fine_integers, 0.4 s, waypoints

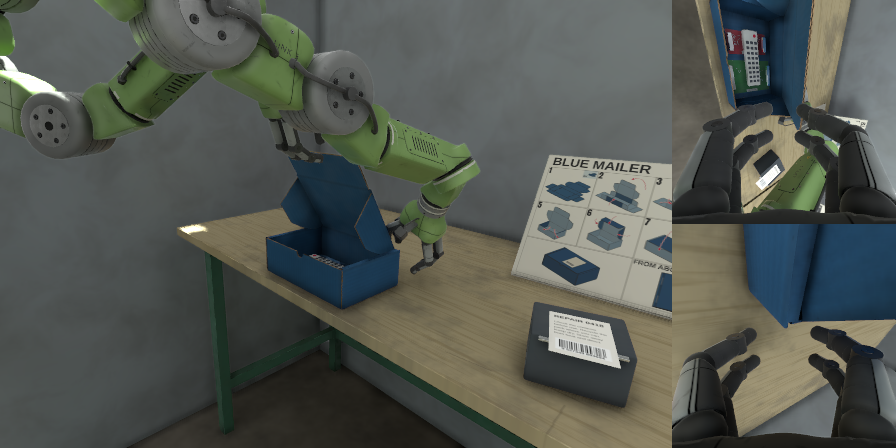R 708 -108 855, 22 51 -83, -13 86 49, 60, tips 18 -38 146, 18 38 146, -18 38 146, -18 -38 147. L 484 -67 1100, 62 1 -78, 78 0 62, 26, tips 18 21 146, 18 -21 147, -18 -21 146, -18 21 147. Base. Camera 27 -616 1165, 65 71 -28, 74 -67 1
70794,-10827,85529,-1054,27889,7565,5953,1824,-3782,14633,1842,3771,14642,-1842,3781,14642,-1842,-3795,14663,48412,-6714,109954,18313,18427,6453,2571,1809,2106,14621,1842,-2065,14674,-1842,-2068,14632,-1842,2141,14656,0,0,0

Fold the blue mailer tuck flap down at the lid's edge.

70176,-10890,85386,-1047,27901,7567,5962,1825,-3851,14599,1842,3712,14683,-1842,3789,14636,-1842,-3855,14601,49459,-6730,110248,18532,18647,6172,1999,1809,1806,14621,1842,-1615,14674,-1842,-1718,14632,-1842,1741,14656,-7,-5,-2
